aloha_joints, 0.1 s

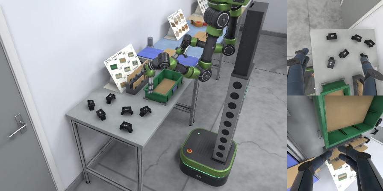R joints -19 -10 114 -18 -84 -64, 481 -71 1036, 43 49 -76, -13 86 49, 15, tips 0 -17 146, 12 15 146, -12 15 146. L joints 54 2 123 35 -80 118, 410 572 1169, 24 34 -91, 97 -17 19, 126, tips 0 75 145, 12 -74 147, -12 -74 147. Torso joints 828. Base. Camera -270 1701 2032, 41 -70 -58, -87 -50 -1
[0.948, 0.030, 2.142, 0.615, -1.404, 2.052, 1.00, 0.000, 0.075, 0.145, 0.012, -0.074, 0.147, -0.012, -0.074, 0.147, -0.328, -0.178, 1.994, -0.307, -1.468, -1.111, 0.12, 0.000, -0.017, 0.146, 0.012, 0.015, 0.146, -0.012, 0.015, 0.146, 0.828, 0.000, 0.000, 0.000]

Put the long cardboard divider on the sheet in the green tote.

[0.950, 0.029, 2.144, 0.616, -1.405, 2.052, 1.00, 0.000, 0.075, 0.145, 0.012, -0.074, 0.147, -0.012, -0.074, 0.147, -0.385, -0.119, 1.979, -0.454, -1.445, -1.374, 0.12, 0.000, -0.017, 0.145, 0.012, 0.016, 0.146, -0.012, 0.016, 0.146, 0.828, 0.000, 0.000, 0.000]
